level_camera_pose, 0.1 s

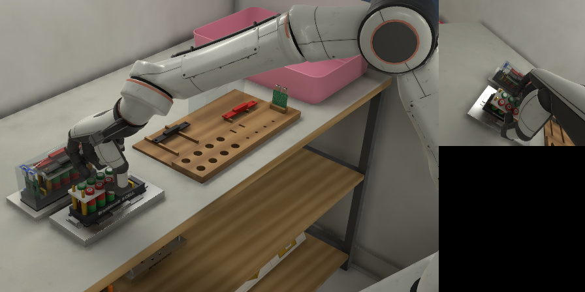R -214 749 1017, 0 100 1, -77 -1 64, 31, tips 23 30 157, 23 102 158, 9 62 103, -14 56 90, -31 56 82. Camera 1604, 2 54 84, 100 -4 0
R447687504500600501423499564031t500500500i500500500m500500500r500500500l500500500

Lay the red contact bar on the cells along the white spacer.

R447684505500600501423499564031m500500502r500500502l501500502
